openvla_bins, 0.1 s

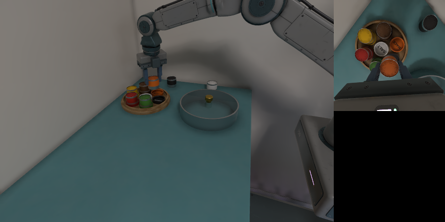R -59 -133 781, 0 77 64, 89 -29 35, 49. Base. Camera 1294, -5 -83 -55

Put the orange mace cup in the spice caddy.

130 122 140 129 132 131 90 128 128 128
